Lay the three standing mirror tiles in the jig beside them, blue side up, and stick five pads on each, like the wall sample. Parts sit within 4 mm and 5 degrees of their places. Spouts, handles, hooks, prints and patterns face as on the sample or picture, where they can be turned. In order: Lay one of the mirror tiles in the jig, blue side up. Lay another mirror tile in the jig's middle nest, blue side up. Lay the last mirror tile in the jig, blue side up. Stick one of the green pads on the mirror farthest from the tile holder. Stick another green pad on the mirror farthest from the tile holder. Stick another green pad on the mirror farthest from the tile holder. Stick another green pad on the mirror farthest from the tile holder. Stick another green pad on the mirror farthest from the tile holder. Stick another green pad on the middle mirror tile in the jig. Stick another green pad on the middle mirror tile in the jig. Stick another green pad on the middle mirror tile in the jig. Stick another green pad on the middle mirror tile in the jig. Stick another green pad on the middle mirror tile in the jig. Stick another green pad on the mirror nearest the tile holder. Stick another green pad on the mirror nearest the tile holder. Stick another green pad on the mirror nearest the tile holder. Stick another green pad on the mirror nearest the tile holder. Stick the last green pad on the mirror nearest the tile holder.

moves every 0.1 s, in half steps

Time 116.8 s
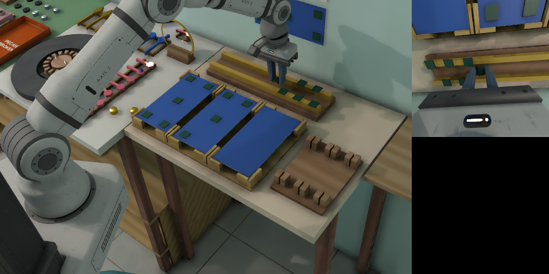C545 R523731524503600497423504563022e459623477

R424498423500500503500
R424498423
R424500423500500503500
R422500422
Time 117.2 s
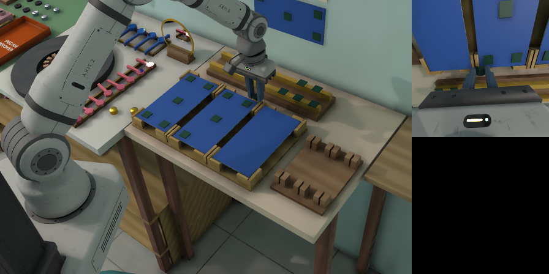C545 R508731510502600498423503563022e451608468

R422500422500500503500
R424500423
R424500423500500503500
R422500425
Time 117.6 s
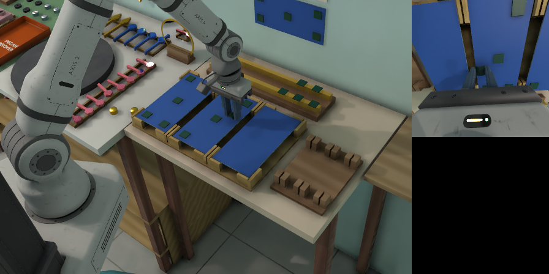C545 R489731491501600499423501563022e443597459

R427500426500500503500
R431502430
R442510441
R457518458
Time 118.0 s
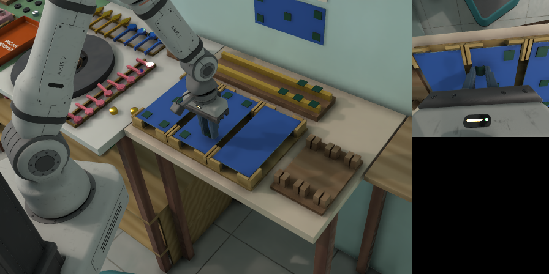C545 R475731476500600499423500563022e437590452

R475522477
R491520489
R498512499
R500504500502500501500
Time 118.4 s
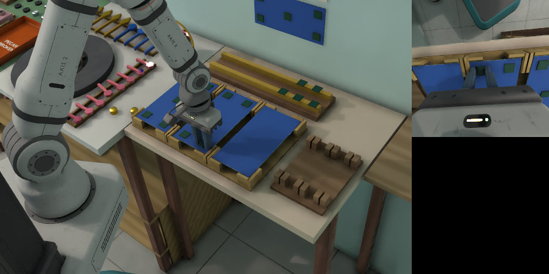C545 R471735473500600499423500563022e438591453

hold
hold
hold
R500500500500500500506
R500500500
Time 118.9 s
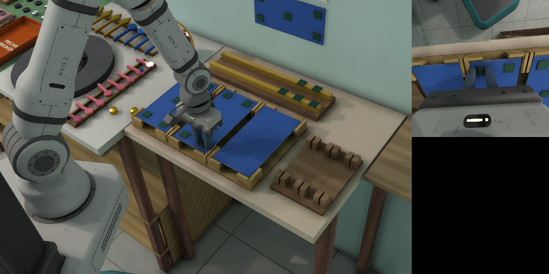C545 R471735473499600500423500563022e438591453

hold
hold
R500498500
R500492500
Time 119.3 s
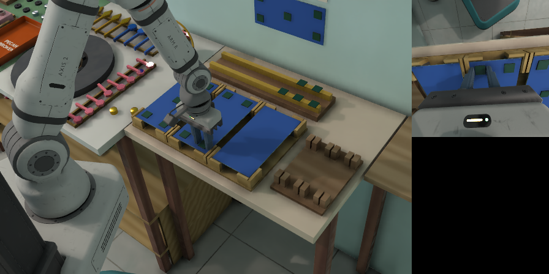C545 R471735473499600500423499563028e438591453

R500488500
R500492500
hold
hold
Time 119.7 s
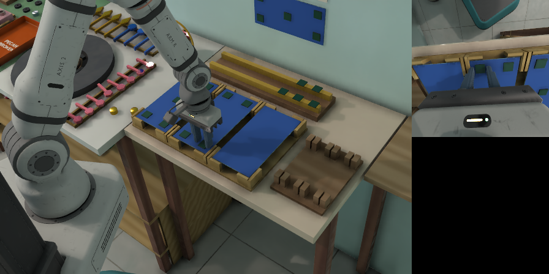C545 R471734473499600500423500563028e437591452

hold
hold
R500498500497502500480
hold
R502500501500500500500
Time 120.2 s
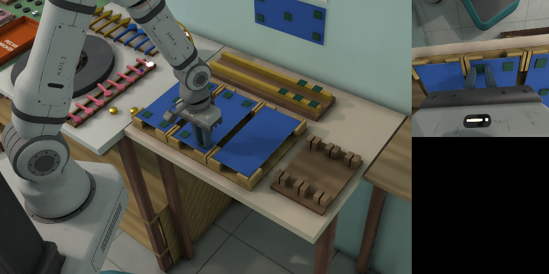C545 R471734473499600499423500564020e437591452

R502504501
R500510500
R500514500
hold
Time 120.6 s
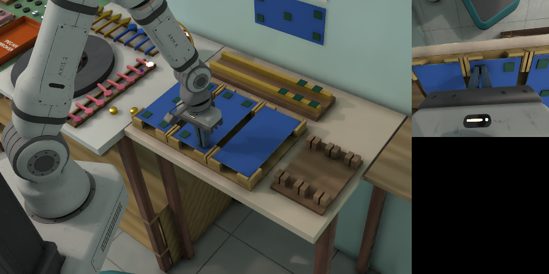C545 R471735473499600499423500564006e438591453

hold
R500494500
R503482503500500500528
R524472518
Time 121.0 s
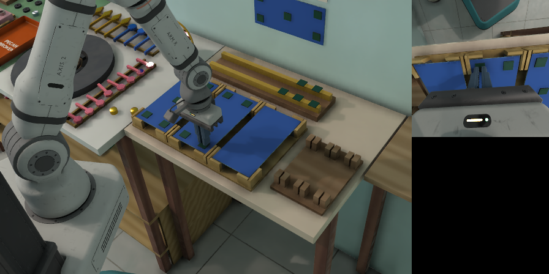C545 R472733473499600499423500564006e437590452

R549470538
R569482555
R578494565
R583500569
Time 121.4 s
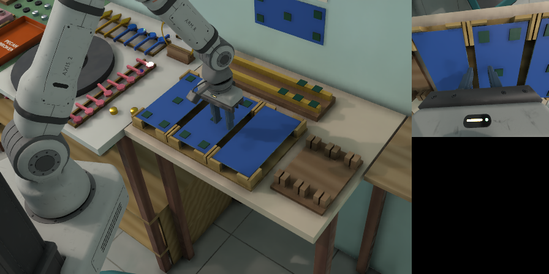C545 R488729486499600499423500564034e441594455

R586500569
R587500567
R586500569
R586500569
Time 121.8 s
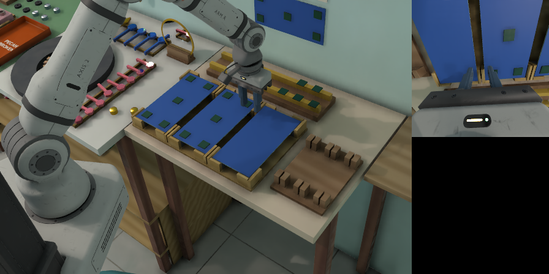C545 R506730501499600499423500564034e450604463

R584500568
R583500566
R580502564
R564512551
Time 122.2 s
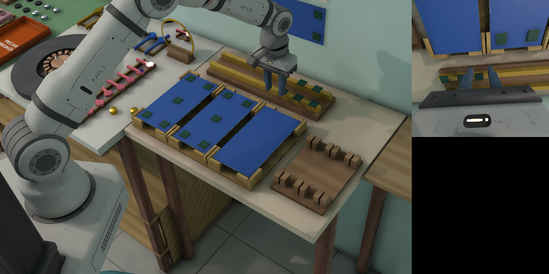C545 R524730515499600499423500564034e459618470

R546524536
R523526519
R508520506
R500510500
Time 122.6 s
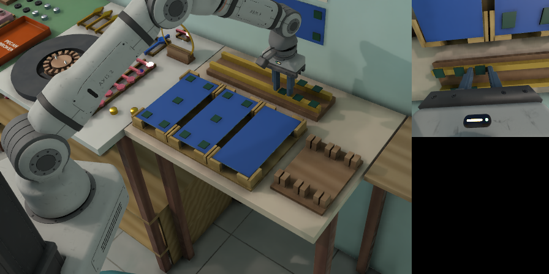C545 R528735519499600499423500564034e463627474

R501504498
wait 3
R501504498500500500488
hold
hold
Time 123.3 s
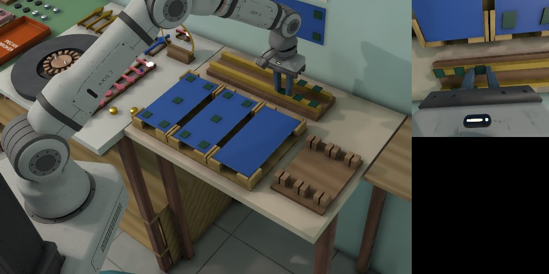C545 R528735519499600499423500564024e463627474

hold
R501504498500500503500
R501502498503500505500
R501502498505500507500
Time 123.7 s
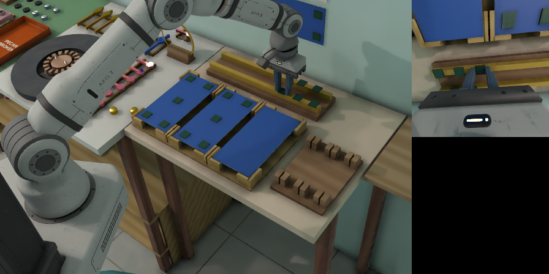C545 R528735519497600501423497564024e464627473

hold
hold
R498504499502500501500
hold
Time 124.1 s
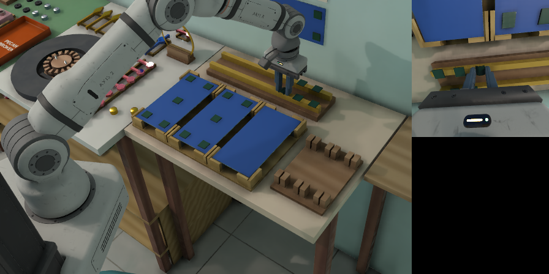C545 R528735519496600502423495564022e464627473

hold
R500500500500500500500
hold
hold
hold
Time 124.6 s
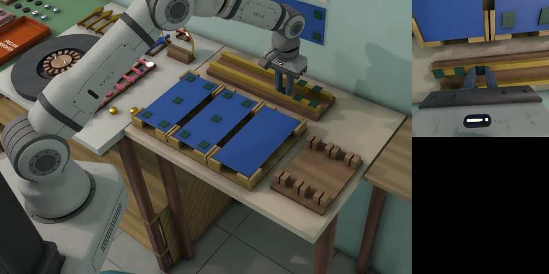C545 R528735519496600502423495564022e464627473

hold
R498490499
R495480493
R482480472498500499500
R465488448497500497500
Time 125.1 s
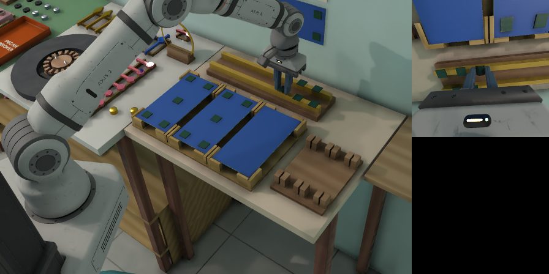C545 R527732516496600502423496564022e463623471

R456494432498500496500
R454500427498500496500
R462510440497500497500
R471520457
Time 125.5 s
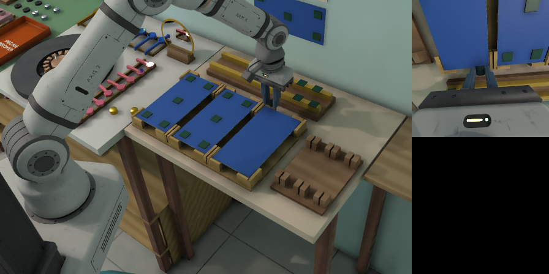C545 R517732502499600500423499564022e458612465

R485524477
R495518491
R500510497
hold
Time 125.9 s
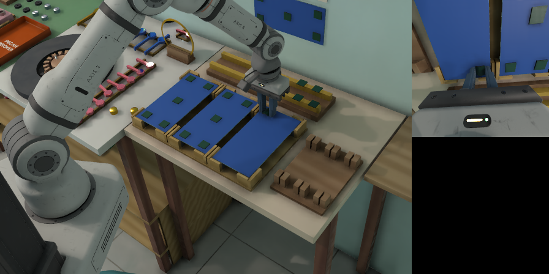C545 R515736499499600500423499564022e458612464

hold
hold
hold
R500500500498500499506
hold
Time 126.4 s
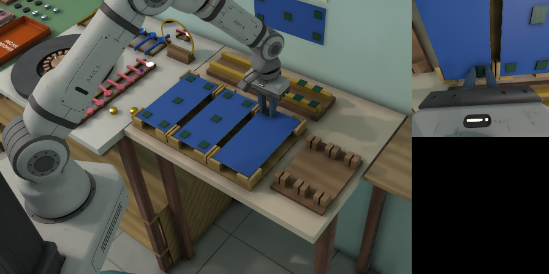C545 R515736499499600499423500564022e458612464

R499500502500500500500
hold
R500496500
R500490500
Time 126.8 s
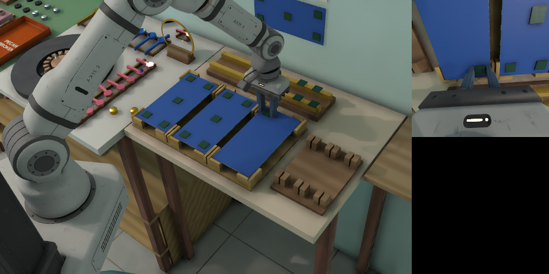C545 R515736499499600499423500564028e458612464

R500488500
hold
hold
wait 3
R501498498500500500480
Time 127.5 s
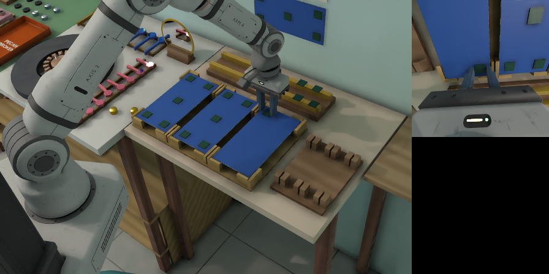C545 R515734499499600499423500564028e457611464

hold
hold
R498502499
R498510499
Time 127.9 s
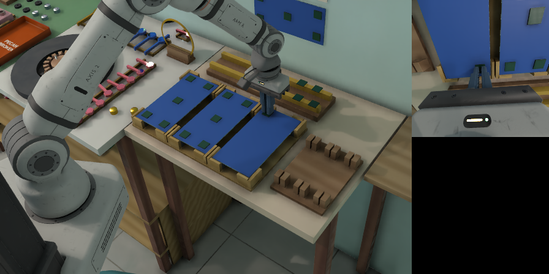C545 R515734499499600499423500564005e457611464

R500514500
R500510500
R500506500
R500494500
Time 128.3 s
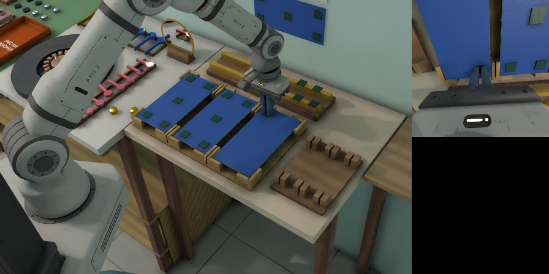C545 R515735499499600499423500564005e458612464

R505480504500502500528
R522470524
R545470546
R564484567
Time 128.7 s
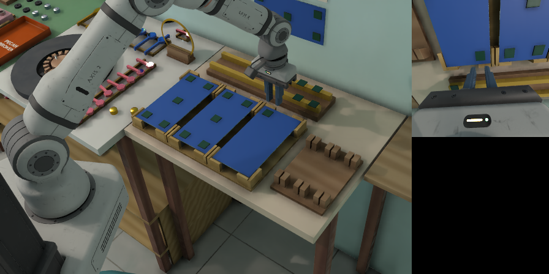C545 R522730505499600499423500564024e458613465

R574496577500498500500
R577500580
R573502574
R559512560
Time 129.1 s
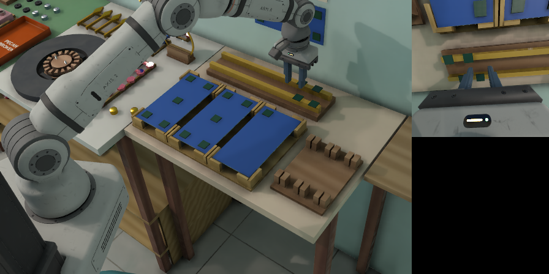C545 R538730522499600499423500564033e466631474

R544522544
R524524525
R509522508
R500512500
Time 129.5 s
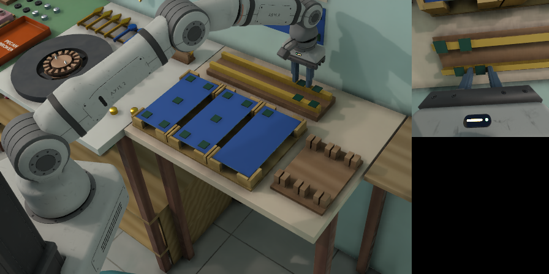C545 R542735526499600499423500564033e470644477

hold
R500502500
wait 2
R500502500498500499488
hold
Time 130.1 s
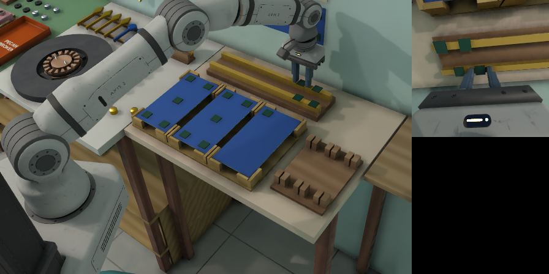C545 R542735526500600499423501564026e470644477

R501502498500500500500
hold
R500502500498500499500
R500500500495500493500
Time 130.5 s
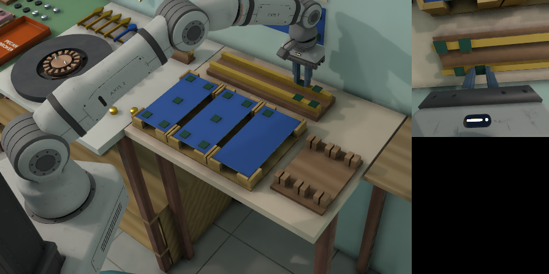C545 R542735526500600499423501564024e470644477

R500500500494500492500
hold
hold
hold
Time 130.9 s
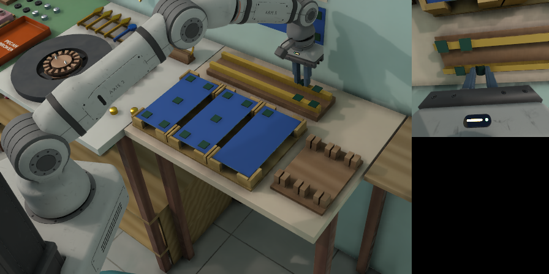C545 R543735526503600496423505564021e469643478

hold
hold
hold
hold
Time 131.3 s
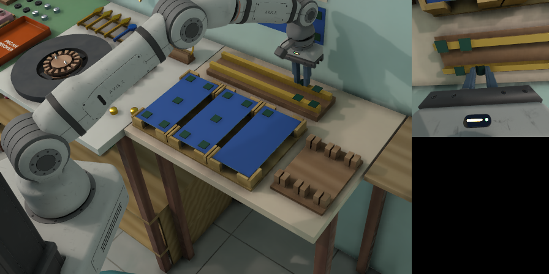C545 R542735526503600496423505564021e469643478

R498488499
R492478491
R473478470
R452488445502500501500
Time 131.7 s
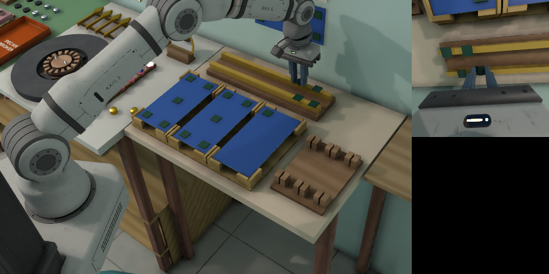C545 R538732522503600496423505563021e467636477

R438494427
R430496421
R426498420500500503500
R427500419
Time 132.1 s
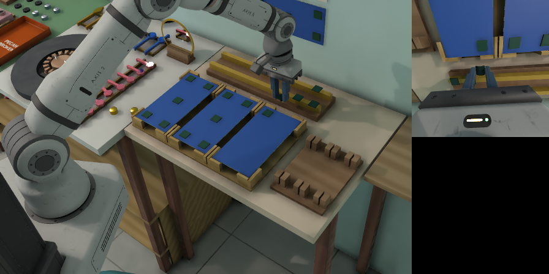C545 R523731505502600497423504564021e460617468

R429500417500500503500
R427500419
R426500420500500503500
R426500420
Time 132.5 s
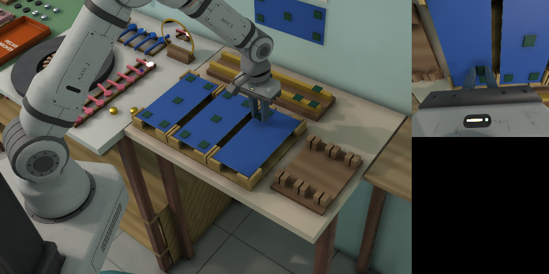C545 R510731490502600498423502563021e453604459

R427500419500500503500
R429500420
R432500422500500503500
R434500426
